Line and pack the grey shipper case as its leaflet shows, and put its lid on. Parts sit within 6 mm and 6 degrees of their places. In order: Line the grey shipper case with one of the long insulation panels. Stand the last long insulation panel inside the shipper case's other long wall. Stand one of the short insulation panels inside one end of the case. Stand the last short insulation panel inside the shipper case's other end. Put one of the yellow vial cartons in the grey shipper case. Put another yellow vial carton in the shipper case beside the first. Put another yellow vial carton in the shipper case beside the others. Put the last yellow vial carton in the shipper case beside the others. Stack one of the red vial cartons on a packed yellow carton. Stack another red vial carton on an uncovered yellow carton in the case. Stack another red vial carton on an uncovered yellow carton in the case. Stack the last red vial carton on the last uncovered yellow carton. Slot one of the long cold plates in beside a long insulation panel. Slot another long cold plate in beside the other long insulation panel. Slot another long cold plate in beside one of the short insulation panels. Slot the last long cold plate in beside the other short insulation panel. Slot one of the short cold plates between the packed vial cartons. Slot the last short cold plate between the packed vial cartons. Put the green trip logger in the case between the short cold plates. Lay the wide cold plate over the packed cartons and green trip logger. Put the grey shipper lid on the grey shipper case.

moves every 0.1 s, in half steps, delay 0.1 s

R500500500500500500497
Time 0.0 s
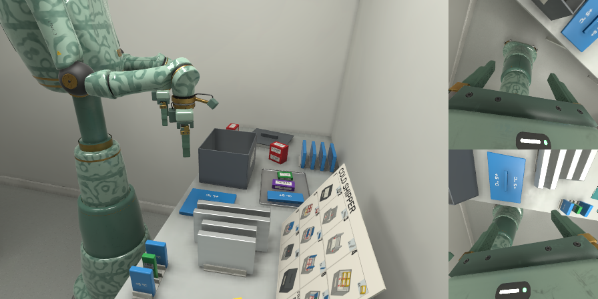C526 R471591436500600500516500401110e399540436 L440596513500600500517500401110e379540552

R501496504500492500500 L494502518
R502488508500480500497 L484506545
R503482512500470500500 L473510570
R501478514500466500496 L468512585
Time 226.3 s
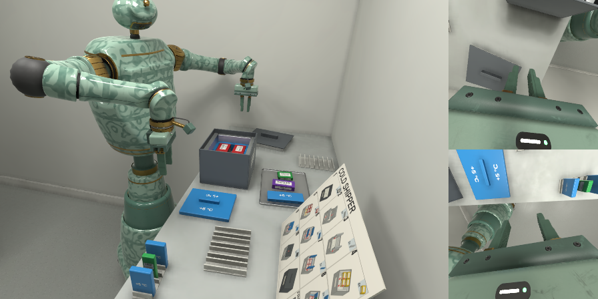C526 R457605428501600500495500400056e390533407 L525605578500600500403500523021e493561642

hold
hold
hold
hold
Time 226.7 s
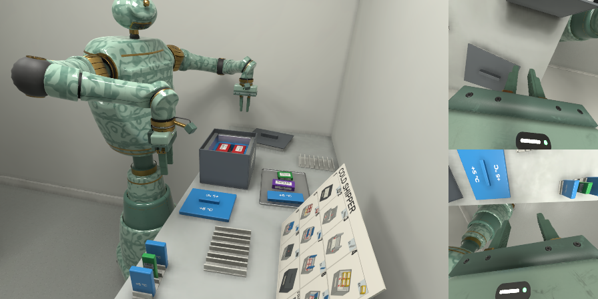C526 R457605428501600500495500400056e390533407 L525605579499600500403499523021e493561642

hold
hold
hold
hold
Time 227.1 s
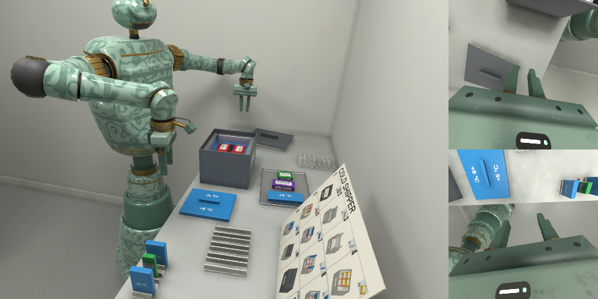C526 R457605428501600500495500400056e390533407 L525605578499600500403499523021e493561642

R497512475500502500497
R498524448500504500500
R496536427500506500497
R497540417500506500497
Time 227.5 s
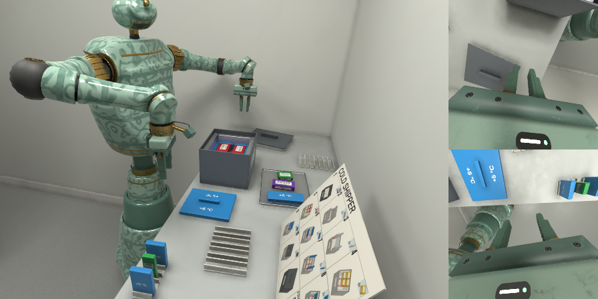C526 R457609421500600500493500400051e388536407 L525605578499600500403499523021e493561642

R496542412500506500497
R497540414500506500497
R497540414499508499497
R497542414499508499497
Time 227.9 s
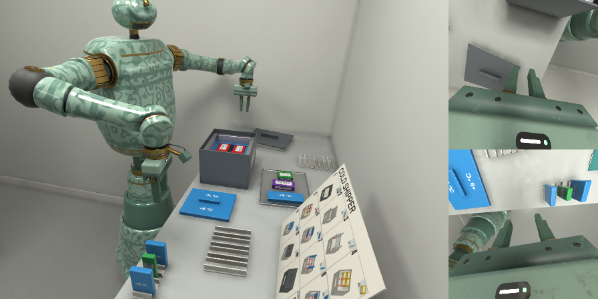C526 R456618403500600501489501401045e388541406 L525605578499600500403500523021e493561642

R496550418497506500497
R497554428497504500497
R499556452499504499497e528518502
R501548476499502499497
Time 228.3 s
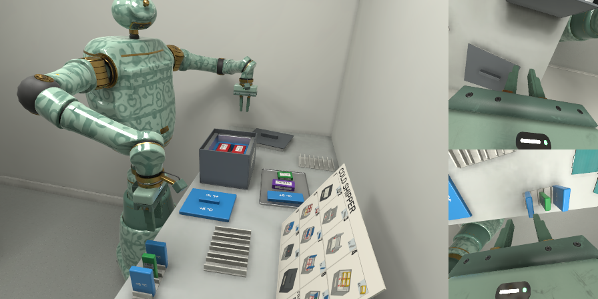C526 R455628387500600500485500401039e393545407 L525605578499600500403499523021e493561642

R501528493499500499497
R500510500499500499497
R500500500499500499497
R500498500500500500497
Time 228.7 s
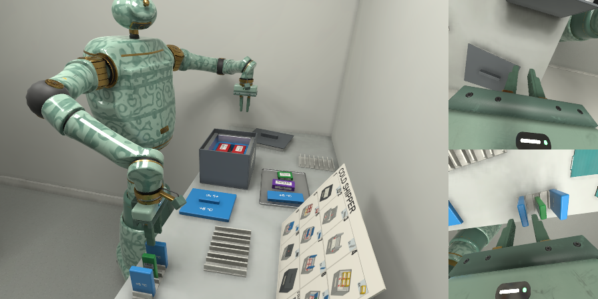C526 R456634385500600500484500401033e394547407 L525605578499600500403499523021e493561642

R500498500500500500497
R501500501
R501510501500502500500
R503520500501502501500
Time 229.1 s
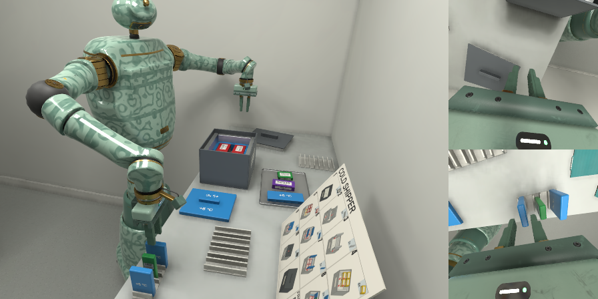C526 R456634385500600500484500401030e395547407 L525605578499600500403499523021e493561642

R501526499501502501500
R500524500
R499518501
R500510500
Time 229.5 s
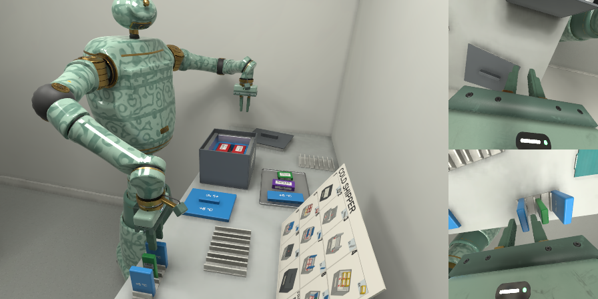C526 R456639385500600501483501402030e397549407 L525605578499600500403499523021e493561642

R500506500
hold
hold
R499498501500500500496
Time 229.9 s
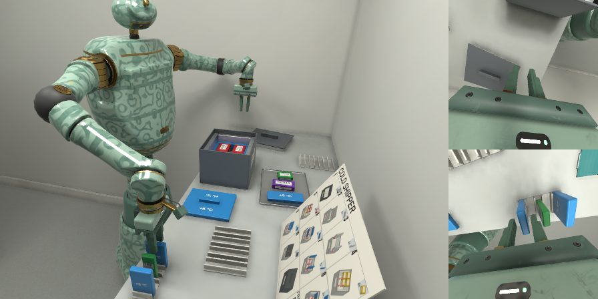C526 R456640385500600500483500402030e398550408 L525605578499600500403499523021e493561642

hold
R500498500500500500496
R499500499
R500500500500500500496
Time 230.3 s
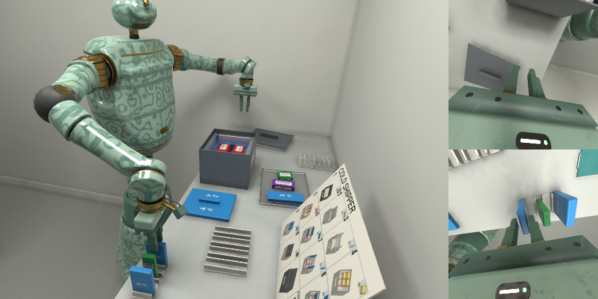C526 R456640385500600500483500402022e398550408 L525605578499600500403499523021e493561642

hold
R499498501500500500496
hold
R500498500500500500496
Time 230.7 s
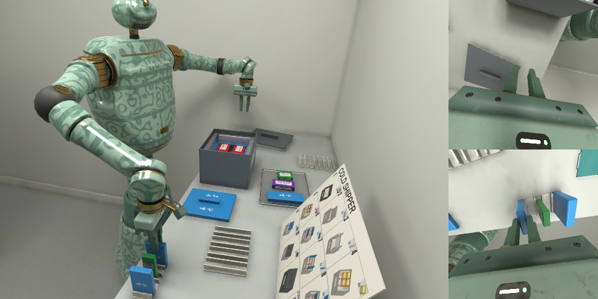C526 R456640385499600501483500402016e398550407 L525605578499600500403499523021e493561642

R500500500
hold
hold
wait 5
R499472501
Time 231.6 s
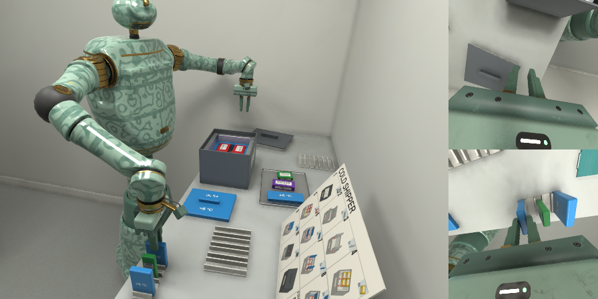C526 R456640385500600501483500402015e398550408 L525605578499600500403499523021e493561642

R500446508500498500500
R510432535500490500500
R522434566500480500500
R533436587500474500500e503468500
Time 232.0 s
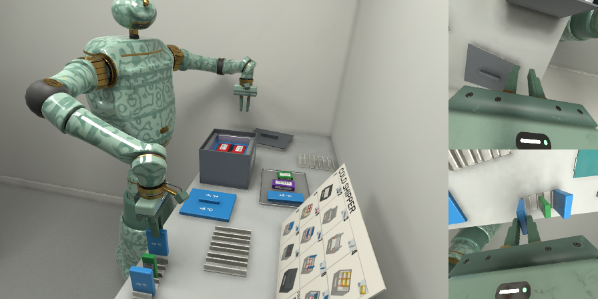C526 R458628392500600500490500401015e394544407 L524605578499600500403499523021e493561642

R535440593501472501500e514468503
R535444596501470501500e523468505
R535444596500470500500
R535442596501470499500
